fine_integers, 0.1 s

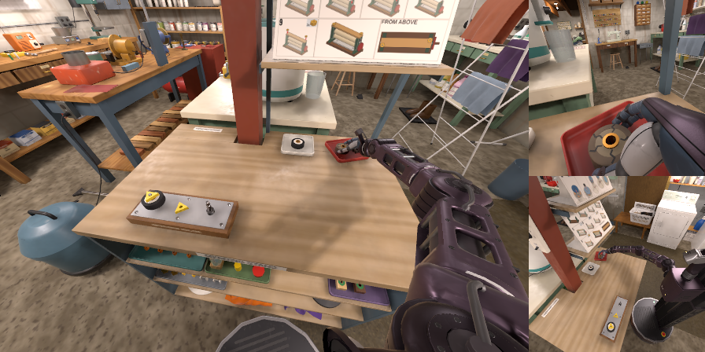R 642 -517 821, 61 39 -69, 54 -84 0, 57, tips 13 4 104, 20 73 105, 6 73 105, -9 36 47, -18 35 43. Base. Head -15 44. Camera 129 -25 1265, 69 -19 -70, -27 -96 0
64189,-51739,82065,-25963,-7591,-11100,5676,1328,378,10430,2028,7321,10519,555,7306,10480,-859,3562,4669,-1813,3464,4280,0,0,0,-2686,7750

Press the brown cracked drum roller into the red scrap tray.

64217,-51759,82349,-25965,-7583,-11092,7429,1331,-456,10427,2032,8185,10517,555,8407,10480,-859,3462,5169,-1713,3264,4480,-16,2,0,-2669,7744
